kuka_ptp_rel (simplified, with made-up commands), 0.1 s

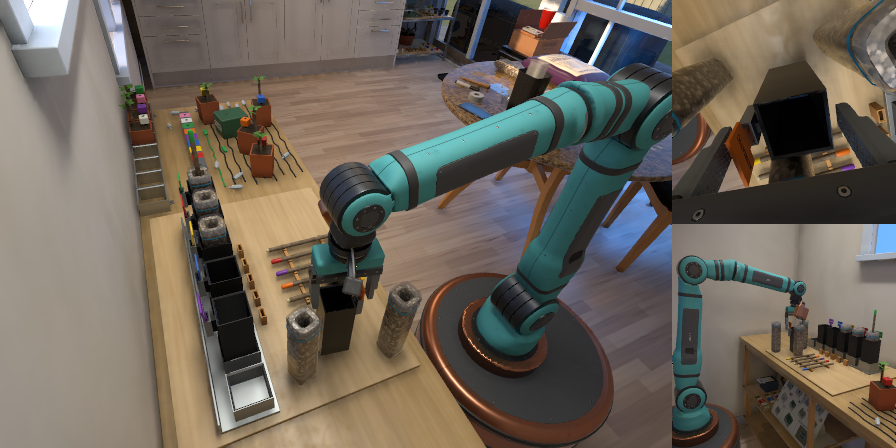R joints -20 0 103 0 78 98, 618 204 931, -1 0 -100, 98 20 -1, 92. Camera 696 626 1490, -9 -74 -67, -100 5 8

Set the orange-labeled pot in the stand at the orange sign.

PTP_REL {A1 0.00, A2 0.03, A3 0.47, A4 0.00, A5 -0.51, A6 0.00}
